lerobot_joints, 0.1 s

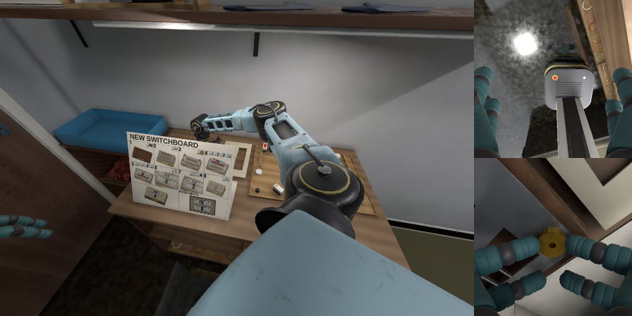R joints 79 55 -101 65 -83 67 27, 538 -407 42, 2 8 -100, -95 32 0, 19, tips 19 -18 108, 19 17 109, -19 14 108, -19 -14 107. L joints 118 30 -115 85 -65 83 -42, 523 142 271, 0 0 -100, 0 -100 0, 112, tips 19 66 131, 19 -66 131, -19 -66 131, -19 66 131. Torso joints 704. Base. Head -54 46. Camera 101 -66 625, 40 -57 -72, -81 -58 0
{"right_j1.pos": 78.6, "right_j2.pos": 55.0, "right_j3.pos": -100.9, "right_j4.pos": 64.7, "right_j5.pos": -82.8, "right_j6.pos": 66.8, "right_j7.pos": 26.9, "right_grip.pos": 17, "right_thumb_x.pos": 18.5, "right_thumb_y.pos": -17.9, "right_thumb_z.pos": 108.3, "right_index_x.pos": 18.6, "right_index_y.pos": 17.4, "right_index_z.pos": 109.0, "right_middle_x.pos": -18.6, "right_middle_y.pos": 13.7, "right_middle_z.pos": 107.6, "right_ring_x.pos": -18.6, "right_ring_y.pos": -14.1, "right_ring_z.pos": 107.3, "left_j1.pos": 117.7, "left_j2.pos": 29.9, "left_j3.pos": -114.7, "left_j4.pos": 84.6, "left_j5.pos": -65.3, "left_j6.pos": 83.0, "left_j7.pos": -42.0, "left_grip.pos": 100, "left_thumb_x.pos": 18.6, "left_thumb_y.pos": 66.1, "left_thumb_z.pos": 131.0, "left_index_x.pos": 18.6, "left_index_y.pos": -66.1, "left_index_z.pos": 131.0, "left_middle_x.pos": -18.6, "left_middle_y.pos": -66.1, "left_middle_z.pos": 131.0, "left_ring_x.pos": -18.6, "left_ring_y.pos": 66.1, "left_ring_z.pos": 131.0, "t1.pos": 704.0, "forward.pos": 0.0, "left.pos": 0.0, "turn_left.pos": 0.0, "pan.pos": -54.4, "tilt.pos": 45.8}

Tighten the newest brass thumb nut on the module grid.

{"right_j1.pos": 78.9, "right_j2.pos": 55.3, "right_j3.pos": -101.3, "right_j4.pos": 65.0, "right_j5.pos": -85.0, "right_j6.pos": 63.9, "right_j7.pos": 65.0, "right_grip.pos": 3, "right_thumb_x.pos": 18.5, "right_thumb_y.pos": -14.4, "right_thumb_z.pos": 107.3, "right_index_x.pos": 18.6, "right_index_y.pos": 11.9, "right_index_z.pos": 106.4, "right_middle_x.pos": -18.6, "right_middle_y.pos": 11.9, "right_middle_z.pos": 106.8, "right_ring_x.pos": -18.6, "right_ring_y.pos": -12.3, "right_ring_z.pos": 106.7, "left_j1.pos": 117.7, "left_j2.pos": 29.9, "left_j3.pos": -114.7, "left_j4.pos": 84.5, "left_j5.pos": -65.3, "left_j6.pos": 83.0, "left_j7.pos": -42.0, "left_grip.pos": 100, "left_thumb_x.pos": 18.6, "left_thumb_y.pos": 66.1, "left_thumb_z.pos": 131.0, "left_index_x.pos": 18.6, "left_index_y.pos": -66.1, "left_index_z.pos": 131.0, "left_middle_x.pos": -18.6, "left_middle_y.pos": -66.1, "left_middle_z.pos": 131.0, "left_ring_x.pos": -18.6, "left_ring_y.pos": 66.1, "left_ring_z.pos": 131.0, "t1.pos": 704.0, "forward.pos": 0.1, "left.pos": 0.0, "turn_left.pos": 0.0, "pan.pos": -54.2, "tilt.pos": 45.8}
